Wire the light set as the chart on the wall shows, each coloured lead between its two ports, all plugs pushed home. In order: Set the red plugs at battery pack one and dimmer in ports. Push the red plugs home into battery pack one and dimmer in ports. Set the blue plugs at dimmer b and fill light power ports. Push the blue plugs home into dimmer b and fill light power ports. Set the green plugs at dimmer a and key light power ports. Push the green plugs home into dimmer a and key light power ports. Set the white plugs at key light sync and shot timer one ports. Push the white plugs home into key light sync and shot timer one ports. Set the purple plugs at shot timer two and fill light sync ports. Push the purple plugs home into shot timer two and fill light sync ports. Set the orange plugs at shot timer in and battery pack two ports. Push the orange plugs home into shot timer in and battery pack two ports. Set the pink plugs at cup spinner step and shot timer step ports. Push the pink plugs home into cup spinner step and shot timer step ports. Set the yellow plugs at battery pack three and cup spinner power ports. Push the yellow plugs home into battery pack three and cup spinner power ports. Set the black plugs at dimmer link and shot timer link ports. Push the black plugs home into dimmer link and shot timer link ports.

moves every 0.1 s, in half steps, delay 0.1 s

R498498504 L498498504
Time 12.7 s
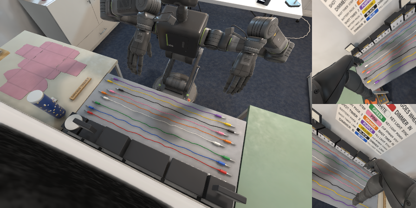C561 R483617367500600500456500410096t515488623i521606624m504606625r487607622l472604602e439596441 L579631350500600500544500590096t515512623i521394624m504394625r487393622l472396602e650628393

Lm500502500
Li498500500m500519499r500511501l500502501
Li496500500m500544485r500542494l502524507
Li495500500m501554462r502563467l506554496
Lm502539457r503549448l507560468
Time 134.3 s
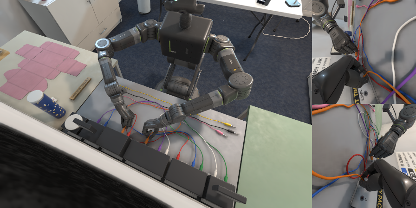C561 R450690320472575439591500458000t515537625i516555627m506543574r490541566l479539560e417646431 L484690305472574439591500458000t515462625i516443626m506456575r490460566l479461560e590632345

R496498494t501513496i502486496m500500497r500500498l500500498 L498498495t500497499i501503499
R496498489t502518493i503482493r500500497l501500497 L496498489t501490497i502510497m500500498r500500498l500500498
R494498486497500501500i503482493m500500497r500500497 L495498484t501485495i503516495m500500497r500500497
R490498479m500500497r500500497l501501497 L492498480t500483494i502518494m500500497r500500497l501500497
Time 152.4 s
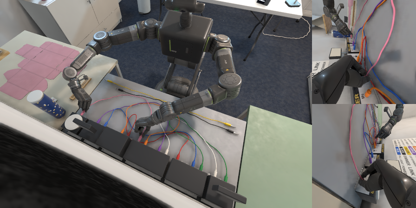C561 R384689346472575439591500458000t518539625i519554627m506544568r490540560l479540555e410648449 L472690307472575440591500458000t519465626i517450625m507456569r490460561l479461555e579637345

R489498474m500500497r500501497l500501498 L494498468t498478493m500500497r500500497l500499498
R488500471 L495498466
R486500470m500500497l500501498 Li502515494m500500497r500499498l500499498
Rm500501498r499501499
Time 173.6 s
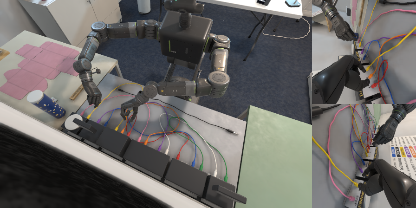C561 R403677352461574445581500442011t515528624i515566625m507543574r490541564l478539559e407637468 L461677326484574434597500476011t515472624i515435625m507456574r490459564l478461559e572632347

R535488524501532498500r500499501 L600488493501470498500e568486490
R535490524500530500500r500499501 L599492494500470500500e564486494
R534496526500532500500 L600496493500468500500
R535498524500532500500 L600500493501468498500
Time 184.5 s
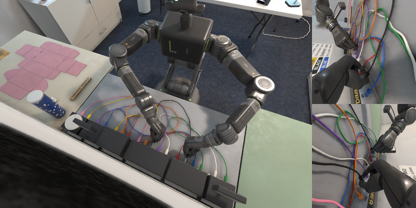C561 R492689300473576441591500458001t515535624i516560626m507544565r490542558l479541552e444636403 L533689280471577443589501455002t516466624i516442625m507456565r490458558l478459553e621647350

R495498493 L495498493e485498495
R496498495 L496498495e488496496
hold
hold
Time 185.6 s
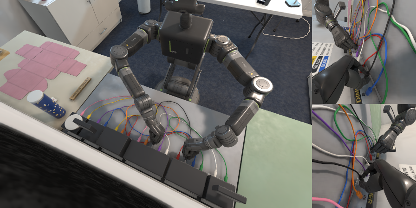C561 R491689298473576441591500458001t515535624i516560626m507544565r490542558l479541552e445637403 L532689279471577443589501455002t516466624i516442625m507456565r490458558l478459553e619646349

hold
R497496501t501511497i501489497 L497496501t500490496i502509497l500500499
R495496497t502513496i502488496m500501499r499501499 L496496498t500488496i502511497m500500499r500499499
R495498493m500501498l500500499 L496496495r500499498l500499499
R495498493 L495498493i501512496m500499498l500499499
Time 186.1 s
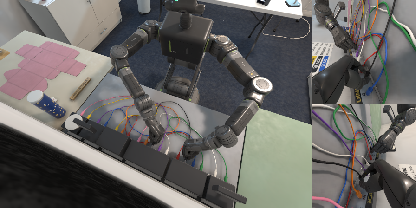C561 R491688297473576441591500458001t516536624i516559626m507545564r490543557l479541552e446638402 L532689278471577443589501455002t516465624i516441626m507456564r490458557l478459552e618646349

R493498492t501515494i502486495r500500499 L494498490t500487496i502514495
R491498491t500518493i502484494 L494498490t500484494i502517493
R491498491500500500500t500520492i503482493 L495498493t500481493i503519492
Rt501522491i504479491 Lt501479492i504521491
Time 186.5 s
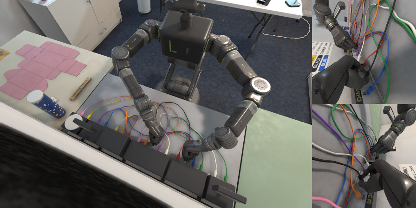C561 R490688296473576441591500458001t517536624i516559625m507545563r490543556l478541551e447639402 L531689276471577443589500455002t516465624i516442625m507455563r490457556l478458551e616646348

R496498500t501524490i504477490 Lt501476490i504523490
Rt501525489i503476489 Lt501475490
Li504524489
Rt501524490 Lt501477491i502524489
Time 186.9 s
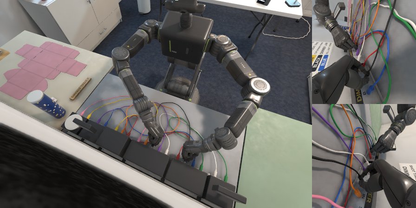C561 R490688295473576441591500458000t517537624i519559626m507545563r490543556l478541551e447639402 L531689276471577443589501455001t516464624i518442626m507455563r490457556l478458551e616646348

R499498502t500512496i499488496 Lt500489496i501512496
Rt500499500i499500500 L499498502t500500499i501500500
R501496503t500499500i500501500 Lt500501500i501499500
Rt500498500i501501500 L500498504t500501500i501499500
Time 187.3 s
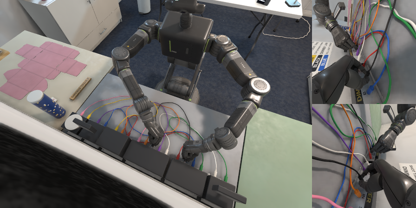C561 R490688295473576441591500458002t517535624i518560626m507545563r490543556l478541551e447639401 L531689276471577443589500455003t516466624i517441626m507455563r490457556l478458551e616646348

R500498504t500499500i501502500 Lt500502500i500498500
R503498508t500498500i501503500 L501498507t500503500i500497500
R504498513t500498500 L504498513497498501500
R507500522497500501500i500501500e493484505 L510500521t500501500i500498500m500501502r500501501l500501501
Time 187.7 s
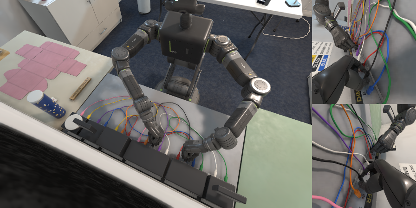C561 R490688296473576441591500458006t517533624i520563626m507545563r490543556l478541551e446638402 L531689277471577443590501456008t516469624i518438626m507455563r490457556l478458551e618646349

R510502525496500503500t500498500i499500500m500499503r500499502l500499501 L512500524496496500500t499500500i498499499m500501505r500502504l500500503
R511502526496500503500t499498500i497500500m500499506r500499504l501497503 L511500526495494502500m499500506r500501503l500501504
R508502520497500501500m500500506l501498505 L508500520i498499500m499500506r500501507
Rt499499500i497500499m499500506r500499506 Lt500501500m500501505l501503504
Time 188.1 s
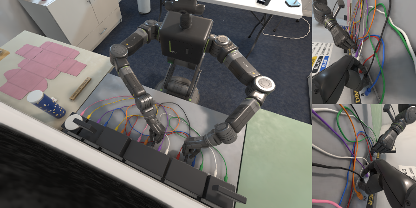C561 R493689300472574439591500458008t516531624i518564626m507544568r490541559l479539553e444634404 L534690281472574439591500459008t516469624i516437625m506455568r490459560l478459555e624646352

R500500504m499499505r500499505l500500502 L498498504m500501504l501502503
Rr500499504l500500502 Lm500500503r500500502l501501503
Rm500500502r500500503l500500504 Li500501500
Rt499504500i500496500 Lt499496501i500506500
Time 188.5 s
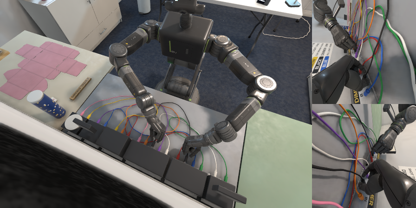C561 R493690301472574439591500458008t516530624i516564625m506543573r490540565l478539557e444634404 L534690282472574439591500459009t515470624i516436626m506456573r490460565l479461559e624646352

R499496502 L499496502m500500501l500500501
R497498501t500504500i500496500 L498496499t500496500i501506500
R497498501t500504500i500496500 Lt500494500i501506500
Rt500504500i500496500 L497498501t500494500i500506500
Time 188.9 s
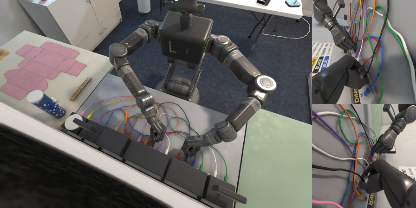C561 R492690300472574439591500458002t515534624i516559625m506544574r490541566l478539560e444635404 L534690281472574439591500458002t515466625i516442626m506456574r490460566l479461560e624646351

R500496500t500504500i501496500 L498498499t500495500
R499498497t500504500i500497500 L497496496t500498499i500504499
R496498494t500502499i500498499 L495496493t501493497i502510496m500500499r500500499l500499499
R492498489t500507497i501493497m500500499r500500498l501500498 L493498487t501487495i503514494m500500497r500500497l501500497
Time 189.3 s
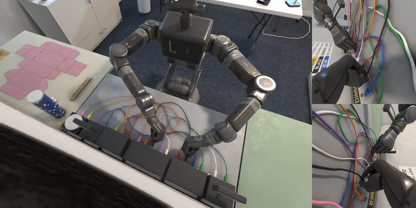C561 R493689300472574439591500459000t516537625i516556626m506544574r490541566l478539560e445635403 L533689281472575439591500458000t515463625i516445626m506456574r490460566l478461560e623646351

R488498485t500512496i502489496m500500497r500500497 L493498483t501483494i503517493l501499497
R487500482t498509497i501492497r500500497l501500497 L490498479i502516494m500500497r500500497
R484500478t497506498i500496499m500500497r500500497 L488498476m500500497r500500497l501500498
R480500474t498507498i501495499m500500497r500500497l500500498 L489500474m500500497l500500498e476498490
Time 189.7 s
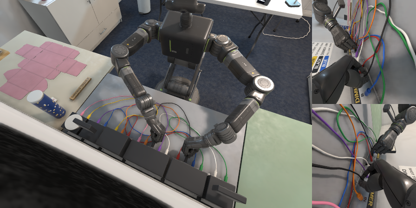C561 R493689299473575440591500459000t518536624i517554624m506544571r490541563l479539557e446637402 L532689279472575440591500458000t517463624i516446626m506456571r490460562l479460556e619647350

R477500470m500500497l500501498 L490498475m500500497r500500497l500500498
R481502475 L490496475
R482500478 L490498470m500500497r500499497l500499498
R481502475 L489498468
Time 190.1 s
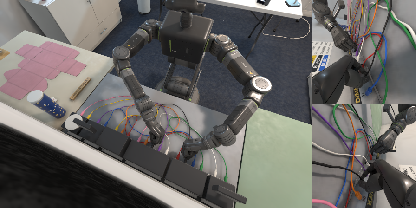C561 R491689296473575440591500459000t520535625i518553625m506544568r490540561l479540555e448640401 L532689278472575441591500458000t518463625i517447626m506456567r491460559l479460554e617647349

Lm500500497l500499498
R482502482 L493500474r499499498
R486504488 L497500480
R488504494e495488504 L497500487m500499498r499499499l500499499
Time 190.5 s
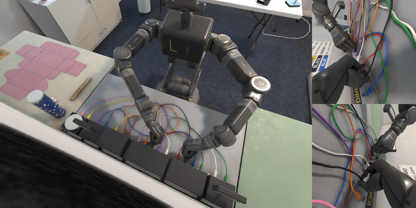C561 R492689296473575440591500459000t520535625i518553625m506544568r490541561l479540555e448640401 L531689278472575441590500457000t518463625i517447626m506456564r490458557l478459552e617647349

R489502499 L500498491
R491502500 L499498493
hold
hold
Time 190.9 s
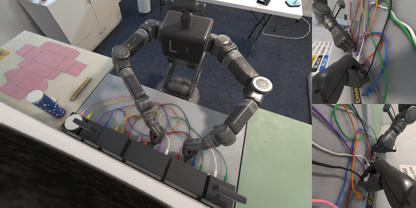C561 R491689296472575439591500459000t518536625i517554625m506544568r490541561l479540555e447637402 L532689278472575440591500458000t517463625i517447626m506455562r490458556l478458551e619647349

R494500504t499505498i500496498 L501496498t499485495i502515494r500499500
R499496511t500501500i500499500 L505494507t499496498i501503498m500500502r500500502l500501501
R503482520t500499500i501500500 L508480515t499514500i499484500m500501504r500501504l501502505
R510464530t501498500i501500500 L513464527t499526500i499472500m500501510r500502508l501503506
